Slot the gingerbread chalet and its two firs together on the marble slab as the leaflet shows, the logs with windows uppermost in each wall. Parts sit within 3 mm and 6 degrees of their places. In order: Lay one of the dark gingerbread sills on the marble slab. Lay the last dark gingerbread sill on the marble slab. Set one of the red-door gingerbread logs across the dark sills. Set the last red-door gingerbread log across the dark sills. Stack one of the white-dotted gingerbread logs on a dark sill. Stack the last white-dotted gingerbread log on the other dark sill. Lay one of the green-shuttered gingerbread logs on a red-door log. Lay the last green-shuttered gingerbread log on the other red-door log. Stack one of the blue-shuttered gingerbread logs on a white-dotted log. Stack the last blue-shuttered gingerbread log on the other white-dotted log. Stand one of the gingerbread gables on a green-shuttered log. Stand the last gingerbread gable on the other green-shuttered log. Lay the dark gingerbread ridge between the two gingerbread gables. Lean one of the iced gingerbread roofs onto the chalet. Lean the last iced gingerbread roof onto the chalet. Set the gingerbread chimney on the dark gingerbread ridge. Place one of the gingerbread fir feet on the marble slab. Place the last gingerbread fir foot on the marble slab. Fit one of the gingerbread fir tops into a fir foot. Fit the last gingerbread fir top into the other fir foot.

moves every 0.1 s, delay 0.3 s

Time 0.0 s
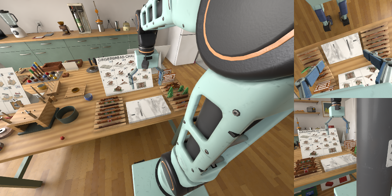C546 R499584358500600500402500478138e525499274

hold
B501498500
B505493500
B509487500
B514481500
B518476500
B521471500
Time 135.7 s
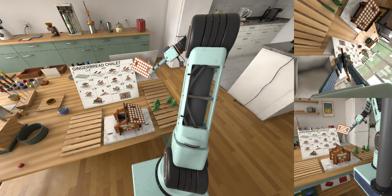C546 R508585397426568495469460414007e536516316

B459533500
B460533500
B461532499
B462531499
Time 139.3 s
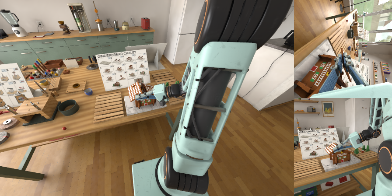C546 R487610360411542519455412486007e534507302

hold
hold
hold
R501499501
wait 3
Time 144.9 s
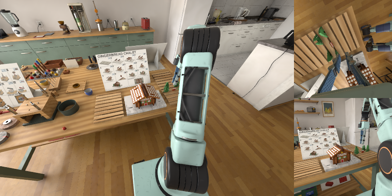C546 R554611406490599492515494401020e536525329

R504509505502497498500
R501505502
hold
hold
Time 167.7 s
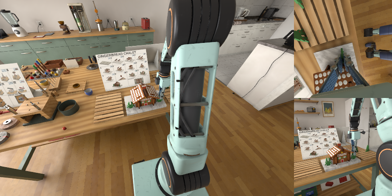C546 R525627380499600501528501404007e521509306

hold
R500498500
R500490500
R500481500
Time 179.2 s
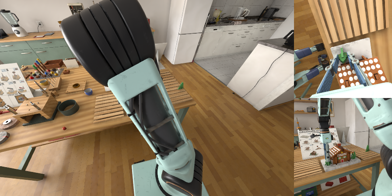C546 R470626364499600501472499596033e489511290

hold
hold
hold
R500498500
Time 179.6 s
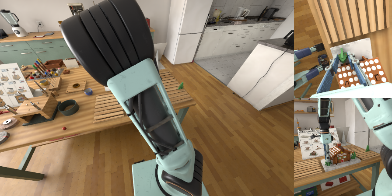C546 R470626364499600501472499596038e489511290

R500489500
R500478500
R500465500
R500455500500499500504e513491487
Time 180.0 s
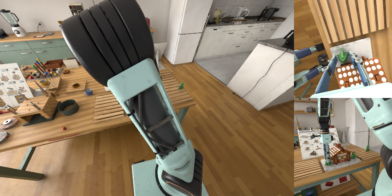C546 R470624364499600501472499596048e490511289

R504455501
R509458504500497499500
R522465512499491499500
R535472518499486500500
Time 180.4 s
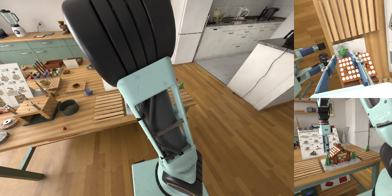C546 R470607364499600502471498596052e496507284

R542483522499483500500
R545490523500481500500
R544496523500481499500
R544498523500481499500
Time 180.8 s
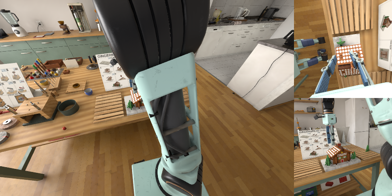C546 R483594371499600501454499589052e502505287

R543501523500481500500
R543503522501481500500
R542504522501481499500
R542505522501481499500
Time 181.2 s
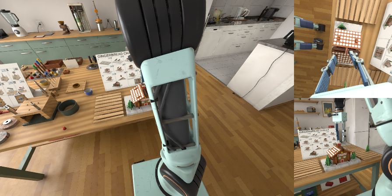C546 R503593381499600500430499571052e505507295

R541506522500481500500
R542507521500481500500
R542508521501481499500
R543509522501480499500e511513526
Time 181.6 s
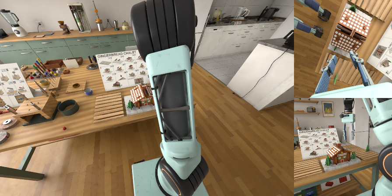C546 R522595391499600500412499548052e509510305

R542509522501481500500
R543511523501481500500
R543512522501481499500
R543513522501481499500
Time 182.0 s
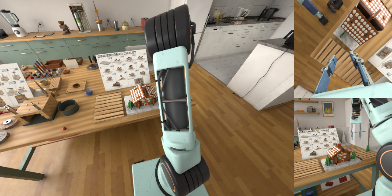C546 R540599401499600500402499521052e515517318

R543514523501481500500
R545516523501481500500
R541518521501484499500
R535518518501486499500
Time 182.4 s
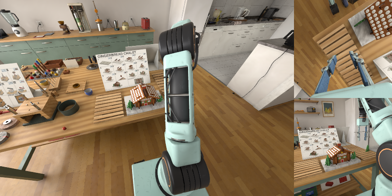C546 R557604410500600500400500495052e523523327

R522516512501491500500
R511514506501496500500
R503508503
R501502501
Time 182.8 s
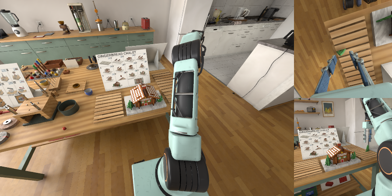C546 R574613418499600500404499471052e537537339

R500500500500500499500
hold
R500501500
R500510500
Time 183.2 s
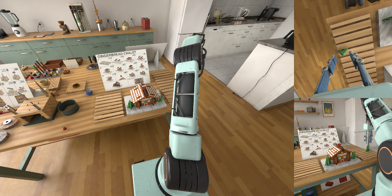C546 R575615419500600500405500470052e538538340

R500519500
R500526500
R500527500
R499524500e496507505
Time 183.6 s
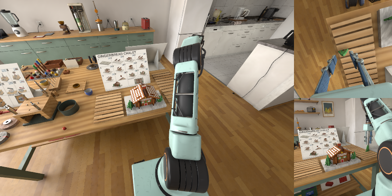C546 R575619419500600500405500470052e538539340

R499518500e496505504
R500509500e498502502
hold
hold
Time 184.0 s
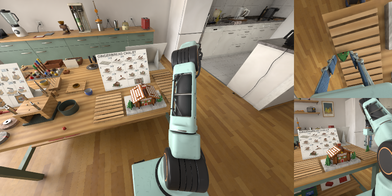C546 R575628419500600500405500470052e537541341

R500500500500500500460
R500500500500500500460
R500500500500500500460
R500500500500500500460
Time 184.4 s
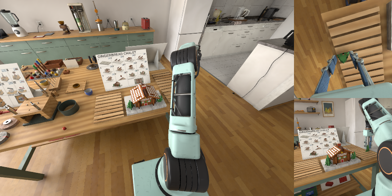C546 R575630419500600500405500470051e536542342

R500500500500500500490
R500500500500500500490
R500498500500500500490
R500489500500500500490
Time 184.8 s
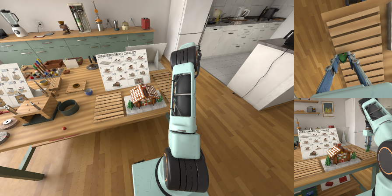C546 R575630419500600500405500470033e536542342

R499480499
R495477496500496500500
R490478492500491500500
R484480487500487500500
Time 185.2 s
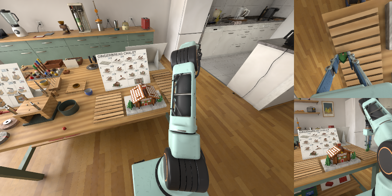C546 R575627419500600500405500470033e536541342

R479482484499483500500
R478486483499481500500
R478488483499481500500
R478489483500481501500
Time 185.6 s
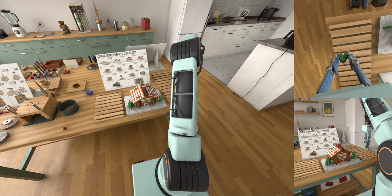C546 R569617414500600501412501452033e532531335

R479489483500481501500
R480490484499481500500
R479491484499481500500
R479492484499481500500
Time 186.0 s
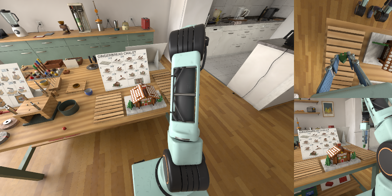C546 R559612406500600501430501428033e528522325

R480492484500481500500
R479493484500481500500
R479493484499481500500
R479494484499481500500
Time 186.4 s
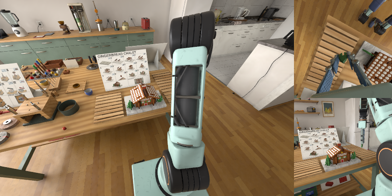C546 R551608400500600501451501413033e526517319

R479494484500481500500
R480494484500481500500
R479495483499481501500
R478496484499481501500
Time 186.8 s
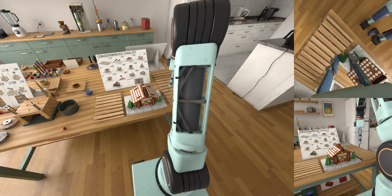C546 R542605393500600501479501402033e525511311

R478498483500481500500
R478501483500482500500
R480504485499484500500
R488509491499490500500
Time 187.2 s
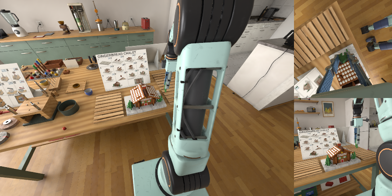C546 R531603384500600501512501401033e524506300

R495512496500496500500
R499508499500499501500
hold
hold
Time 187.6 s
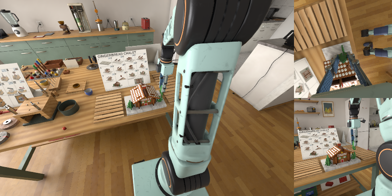C546 R525607380500600500528500404033e523505297

R500503500
R500507500
R500509500
R500509501
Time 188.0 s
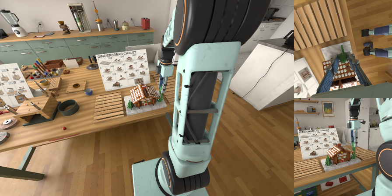C546 R525608380500600500528501404033e523505298

R500511501e495502504
R500513500
R499513499
R500510500501500499500
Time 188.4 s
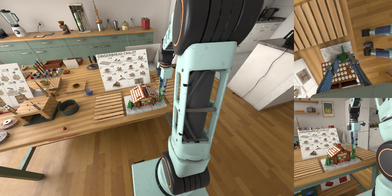C546 R525612380499600500528500404033e523505299

R500506500
R500502500500500500500
hold
hold
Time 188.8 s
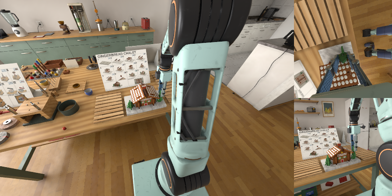C546 R525617380500600501528501404033e521506301

R500501500
R500502500
R500503500
R500504500
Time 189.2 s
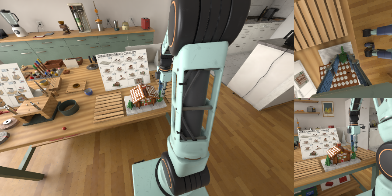C546 R525617380500600501528501404033e521506301

R500504500
R500504500
hold
hold
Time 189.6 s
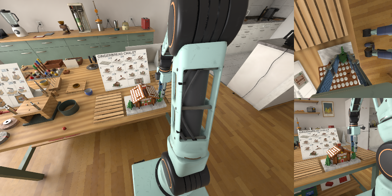C546 R525618380500600501528501404033e521507302

hold
R500507500
R500513500
R500514500
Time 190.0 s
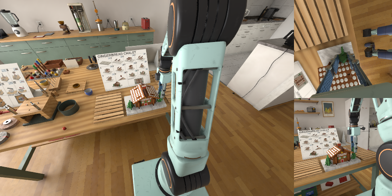C546 R525619380500600501528501404033e521507302

R500512500
R500509500
R500506500
hold
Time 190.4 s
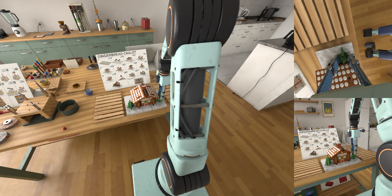C546 R525625380500600501528500404033e521508305

hold
R500501500500499500515
hold
hold
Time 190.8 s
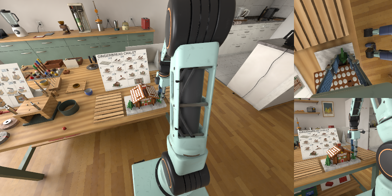C546 R525626380500600501528501404033e521508305

hold
R500498500
R500489500
R500479500
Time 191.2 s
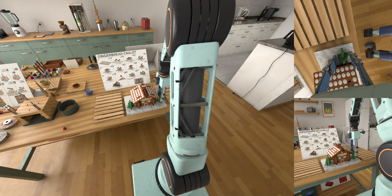C546 R525626380500600501529501404048e521508305

R500469499
R501461498500501500540
R502455495499500500540
R502451492499500500540
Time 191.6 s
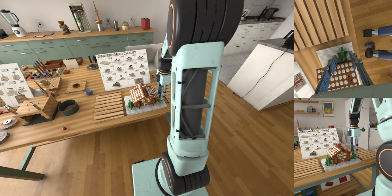C546 R525620380500600501529501404048e521507303

R503449490500500500540
R503449490500500500540
R503452490499500500540
R502457491499500500540
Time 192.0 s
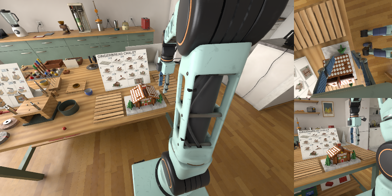C546 R526596377500600501528501404081e524503291

R502469494499500500529
R501480496
R500491499
hold
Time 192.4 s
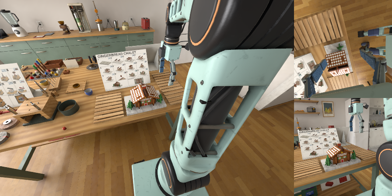C546 R527579373500600501528501404130e525501285

hold
hold
hold
hold
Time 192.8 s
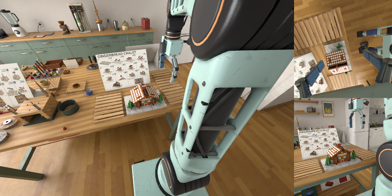C546 R527575373500600501528501404138e526501284

hold
hold
hold
hold
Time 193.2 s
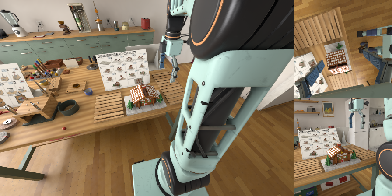C546 R527576373500600500528500404138e526501284

hold
hold
hold
hold
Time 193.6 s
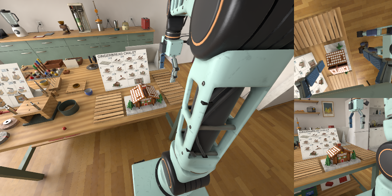C546 R527576373500600500528500404138e526501284

done
